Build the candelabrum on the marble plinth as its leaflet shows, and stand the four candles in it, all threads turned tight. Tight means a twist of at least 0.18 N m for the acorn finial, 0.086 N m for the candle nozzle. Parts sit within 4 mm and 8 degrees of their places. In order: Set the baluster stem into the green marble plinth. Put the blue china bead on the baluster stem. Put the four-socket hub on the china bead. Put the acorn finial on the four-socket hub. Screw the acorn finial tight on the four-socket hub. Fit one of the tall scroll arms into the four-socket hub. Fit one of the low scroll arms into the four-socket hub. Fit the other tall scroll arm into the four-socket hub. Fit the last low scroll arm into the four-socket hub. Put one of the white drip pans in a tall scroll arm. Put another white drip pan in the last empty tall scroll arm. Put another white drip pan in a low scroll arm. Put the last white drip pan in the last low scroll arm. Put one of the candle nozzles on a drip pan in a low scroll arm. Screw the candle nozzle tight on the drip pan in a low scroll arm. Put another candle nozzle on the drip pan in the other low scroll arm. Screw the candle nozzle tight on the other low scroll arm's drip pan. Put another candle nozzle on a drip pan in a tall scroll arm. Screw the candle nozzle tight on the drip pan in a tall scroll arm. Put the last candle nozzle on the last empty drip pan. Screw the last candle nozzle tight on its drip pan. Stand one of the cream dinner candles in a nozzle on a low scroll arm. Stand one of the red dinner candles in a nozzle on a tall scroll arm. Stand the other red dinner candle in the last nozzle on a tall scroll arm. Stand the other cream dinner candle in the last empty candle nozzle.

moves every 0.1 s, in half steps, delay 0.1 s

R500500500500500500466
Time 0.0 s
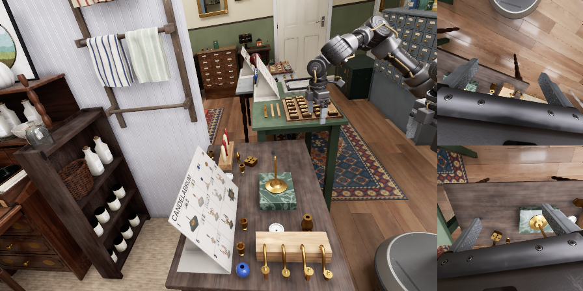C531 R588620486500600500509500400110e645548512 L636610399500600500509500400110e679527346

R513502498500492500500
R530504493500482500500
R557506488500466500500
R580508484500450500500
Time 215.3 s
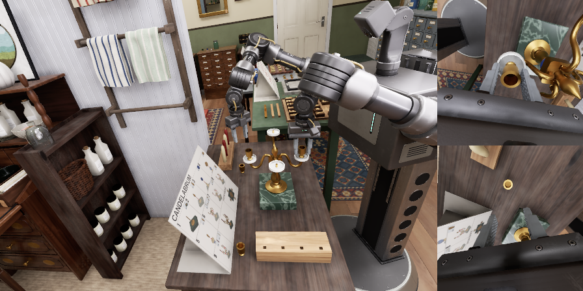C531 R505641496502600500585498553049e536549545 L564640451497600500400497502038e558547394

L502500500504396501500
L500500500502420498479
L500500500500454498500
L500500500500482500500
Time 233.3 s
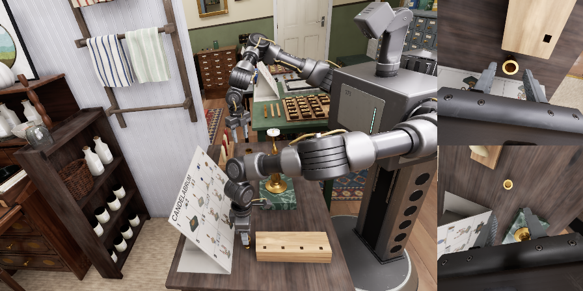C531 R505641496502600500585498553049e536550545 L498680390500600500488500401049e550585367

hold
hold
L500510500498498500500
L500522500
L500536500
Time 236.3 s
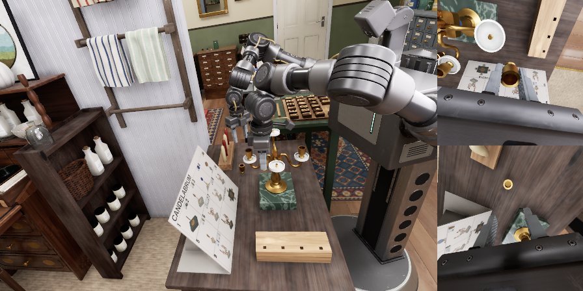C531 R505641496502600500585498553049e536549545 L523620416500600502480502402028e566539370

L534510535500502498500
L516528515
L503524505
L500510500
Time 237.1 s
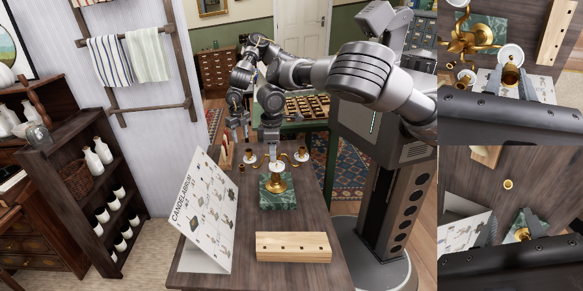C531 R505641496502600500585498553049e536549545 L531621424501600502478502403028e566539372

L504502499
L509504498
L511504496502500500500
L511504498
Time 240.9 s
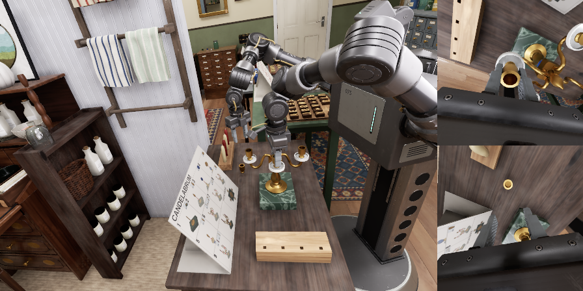C531 R505641496502600500585498553049e536549545 L533627424500600504505496600028e572530376

L500500500499626504500
L500500500499626504500
L500500500499626504500e504494509
L500500500499626504500e500500502
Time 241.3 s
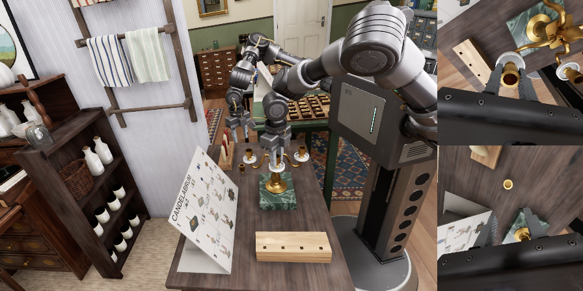C531 R505641496502600500585498553049e536549545 L533627424500600503579498561028e574527380

L500500500500626502500e498504500
L500502500500624502500
L500502500501626504500e500500502
L502500500501626504500
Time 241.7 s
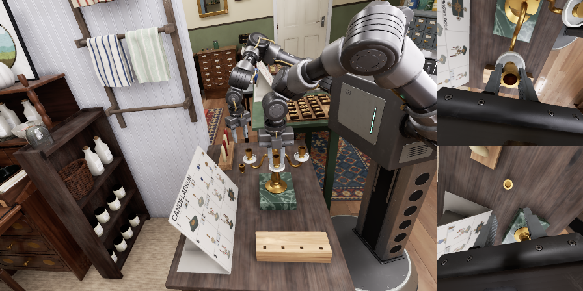C531 R505641496502600500585498553049e536549545 L533627424501600503598500479028e575527380

L502500502499622504500
L500500502499604504500
L500500500500580502500
L500500500500546500500
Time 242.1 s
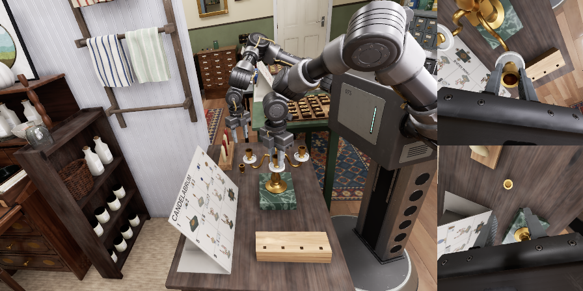C531 R505641496502600500585498553049e536549545 L533627424500600503551503414028e576525382

L500500500500518500500
hold
hold
L502500500500500500510
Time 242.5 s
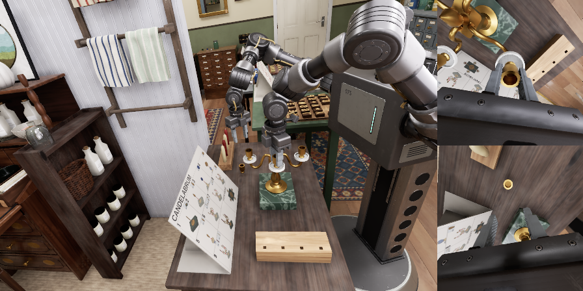C531 R505641496502600500585498553049e536549545 L533627424500600503533503406028e576525383

hold
hold
hold
hold
hold
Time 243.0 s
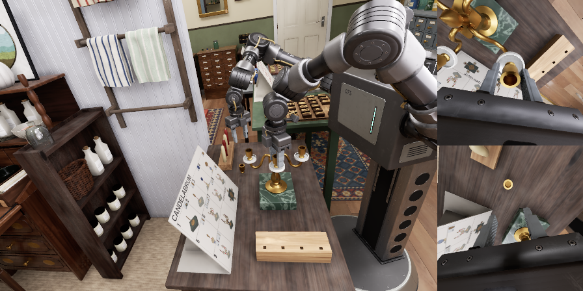C531 R505641496502600500585498553049e536549545 L533627424500600503533503406038e576525383

L500500500500484500500
L500500500498454500500
L500500500498422498500
L500500500500396498500
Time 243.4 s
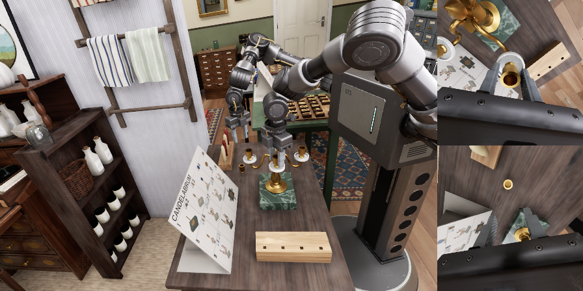C531 R505641496502600500585498553049e536549545 L533627424500600503551502414038e576525382

L500500500500382498500
L500500498501376496500
L500500500499376496500e488516486
L500500500499376496500
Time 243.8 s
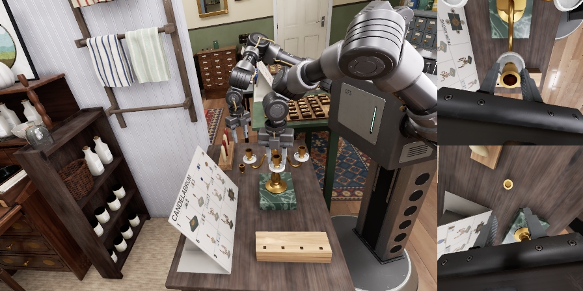C531 R505641496502600500585498553049e536549545 L533627424500600503597501477038e573529378

L500500502499376496500
L500498500500376498500e488516486
L500500500498378498500
L502500500499378496500
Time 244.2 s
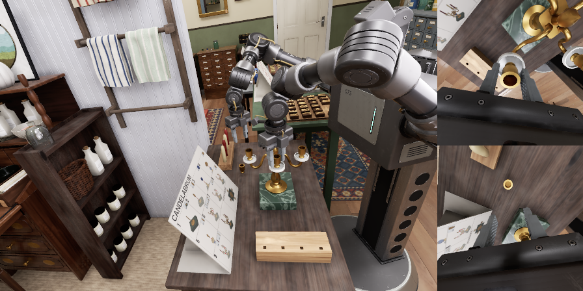C531 R505641496502600500585498553049e536549545 L533627424500600503581498558038e571532375

L502500500501376496500
L500500500500376498500e490516486
L500500500498376498500
L500500500499376496500
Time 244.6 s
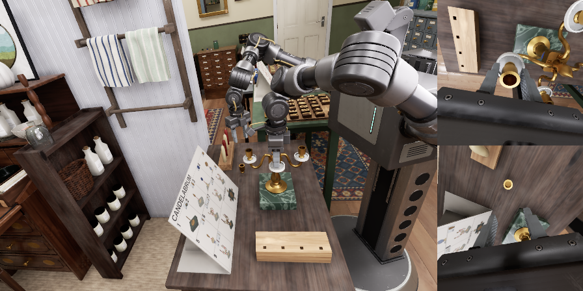C531 R505641496502600500585498553049e536549545 L533627423500600503509497600038e568536372

L500500500499376496500
L500500500499376496500e489518492
L500500500499376496500
L500500500500378498500
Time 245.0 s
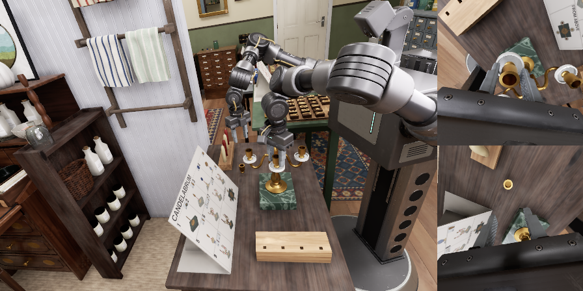C531 R505641496502600500585498553049e536549545 L533627424501600503431498572038e566540371

L502500500500378498500e491516492
L502500500499376496500e496506497
L500500500499378496500e501496504
L500500500499378496500
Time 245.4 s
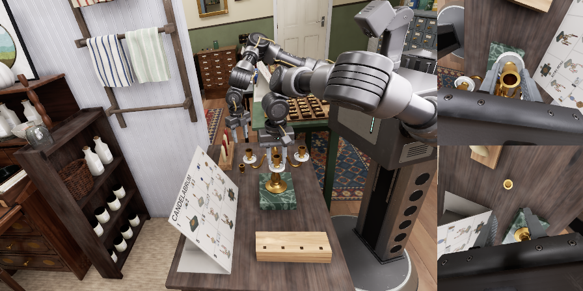C531 R505641496502600500585498553049e536549545 L533627424500600503400500496038e564543369

L500500500499376496500e500500500
L500500500501376496500e502496500
L500498500500386498500
L502498498498408498500
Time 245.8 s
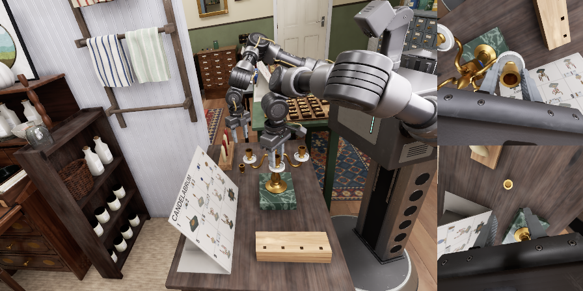C531 R505641496502600500585498553049e536549545 L533627424500600503437503422038e564543370

L502500500498440498479
L500500500500470498500
hold
L500500500
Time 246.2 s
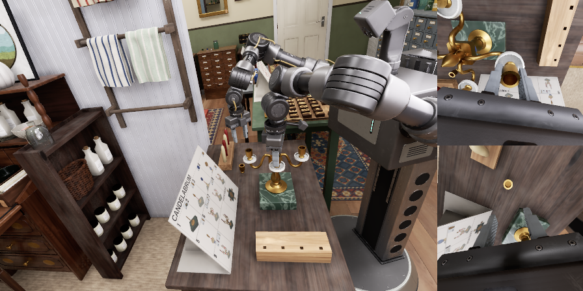C531 R505641496502600500585498553049e536549545 L533627424501600503469503405028e563544369

L500500500500518502500
L500500500500548502500e507488505
L500500500502582502500
L502500500501606504500
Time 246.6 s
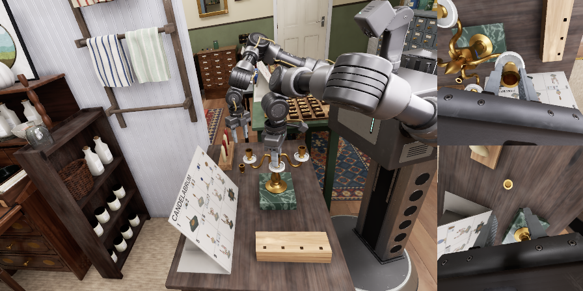C531 R505641496502600500585498553049e536549545 L533627424500600503450503413028e564543369

L502500500499620504500e510480510
L500500500499626504500
L500500500499628504500
L500500500501628504500e512480510
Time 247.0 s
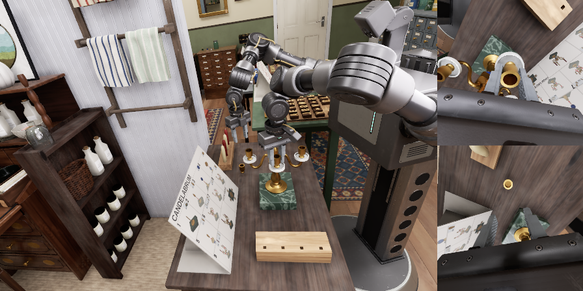C531 R505641496502600500585498553049e536549545 L533627424500600503403501478028e566540371

L500500500502628502500
L500500500500626502500
L500500500499626504500e514478515
L500500500501626504500
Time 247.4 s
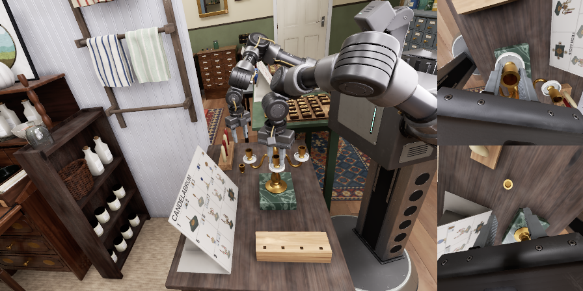C531 R505641496502600500585498553049e536549545 L533627424500600503421498561028e568536372

L500500500501626504500
L500500500499628504500e513480517
L500500500499628504500
L502500500499628504500
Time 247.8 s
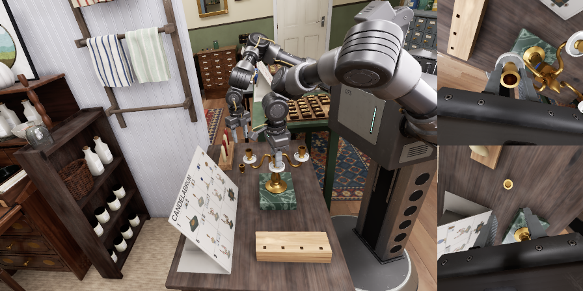C531 R505641496502600500585498553049e536549545 L533627424500600503497497600028e571532375

L502500500499628504500e515478519
L500500500501628504500
L500500500499628504500
L500500500499628504500
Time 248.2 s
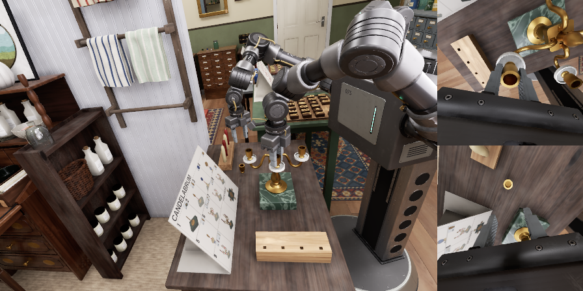C531 R505641496502600500585498553049e536549545 L533627424500600503575498566028e573528378

L500500500499626504500e504494509
L500500500502626502500e498502498
L500500500502628502500e498502500
L500500500501628504500e502500502
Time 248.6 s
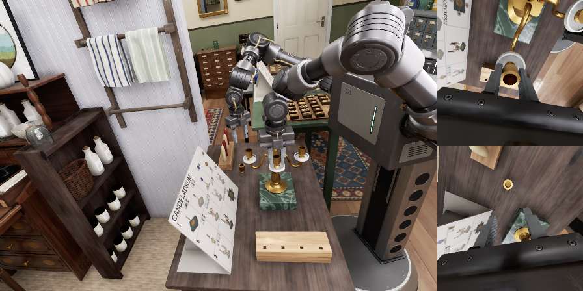C531 R505641496502600500585498553049e536549545 L533627424500600503599500485028e574527380

L502500500501628504500e500500500
L502500500499628504500
L500500500499616504500
L500500500500594502500
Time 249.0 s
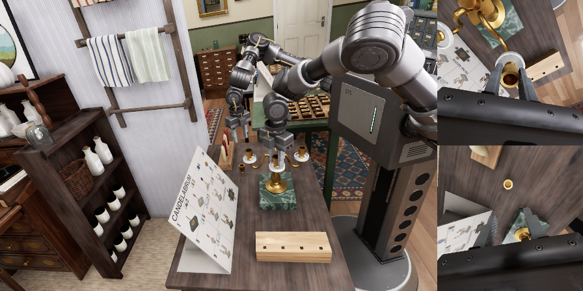C531 R505641496502600500585498553049e536549545 L533627424500600503551503414028e575526381

L500500500500562502500
L500500500500530500500
hold
hold
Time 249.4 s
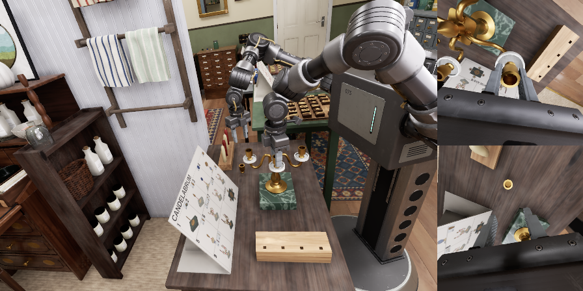C531 R505641496502600500585498553049e536549545 L533627424500600503517503401028e576525382

L500500500500500500510
hold
hold
hold
L502500500500494500500
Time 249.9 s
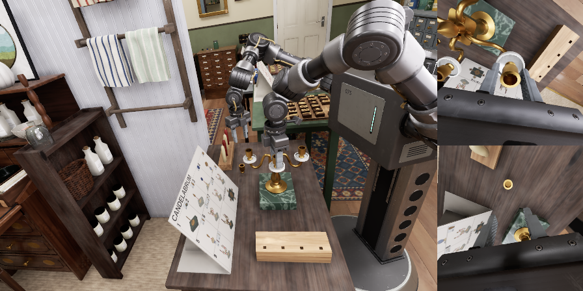C531 R505641496502600500585498553049e536549545 L533627424500600503517503401038e576525382

L502500500498468500500
L500500500498436498500
L500500500500404498500
L500500500500386498500
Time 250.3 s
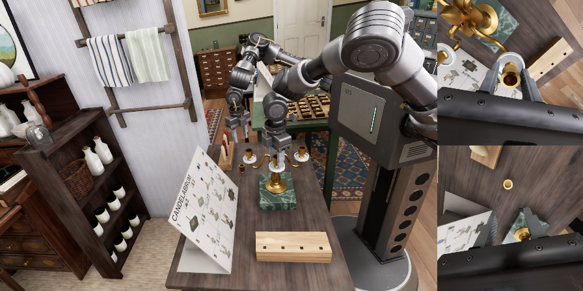C531 R505641496502600500585498553049e536549545 L533627424500600503544502410038e575526382

L500500498499376496500
L500498500499372496500e488516486
L500500500501372496500
L502500500500374498500
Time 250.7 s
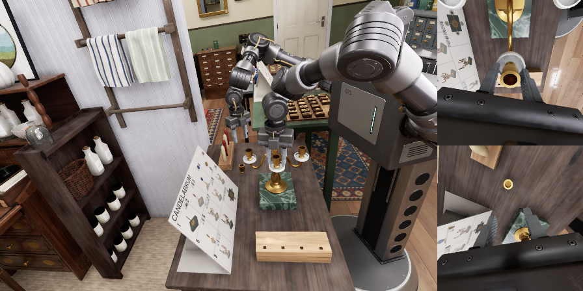C531 R505641496502600500585498553049e536549545 L533627423501600503593500464038e572530378

L500500500499374496500e488516486
L500500500499372496500
L500500502499372496500
L502500502498372498500
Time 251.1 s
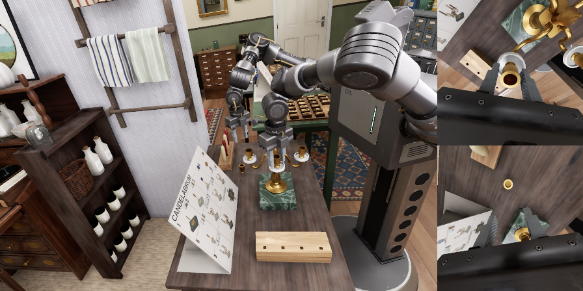C531 R505641496502600500585498553049e536549545 L533627424500600503581498558038e570533375

L500500500498374498500e490516488
L500500498501374496500
L500498500501374496500
L500500500499374496500
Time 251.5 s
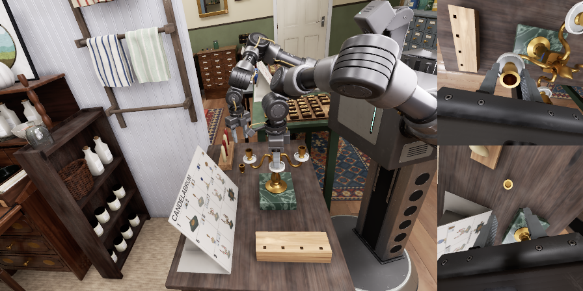C531 R505641496502600500585498553049e536549545 L533627424500600504507496600038e567537372

L500500500499374496500e491516496
L500500500499372496500
L502500500498372498500
L502500500498372498500
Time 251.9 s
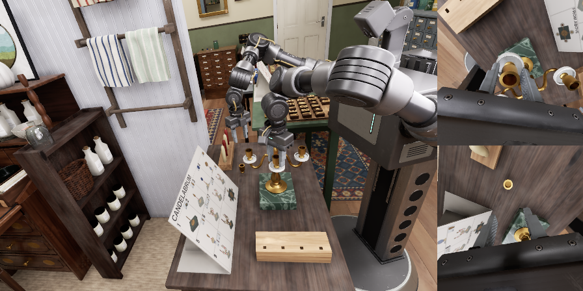C531 R505641496502600500585498553049e536549545 L533627424500600503428498569038e565541370

L500500500499374496500e498502500
L500500500501374496500e504494503
L500500500499374496500
L502500500499372496500e500500500
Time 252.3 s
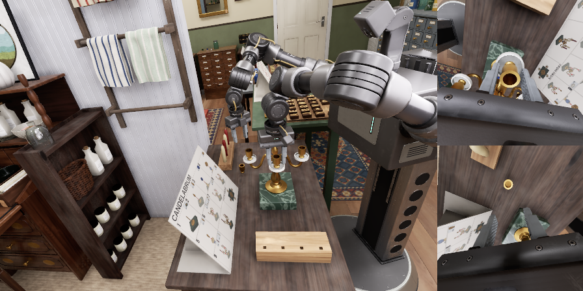C531 R505641496502600500585498553049e536549545 L533627424500600503401500489038e564542369

L500500500499372496500e502496500
L500500500500376498500
L500500500500396498500
L500500500500420498479
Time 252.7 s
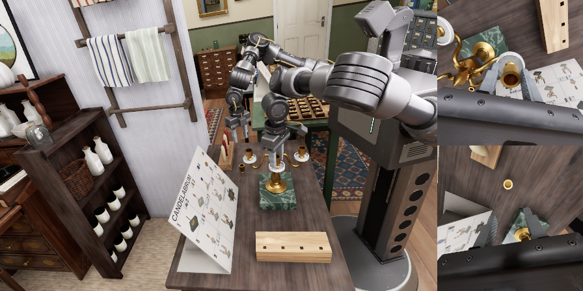C531 R505641496502600500585498553049e536549545 L533627424500600503444502417038e564543369

L500500498500454498500
hold
hold
hold
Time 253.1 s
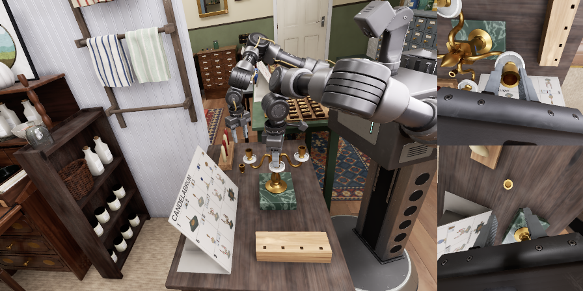C531 R505641496502600500585498553049e536549545 L533627424500600503469503405028e563545368

hold
L502500500500504500500
L502500500500532500500
L500500500500564502500e507484507
L500500500500596502500
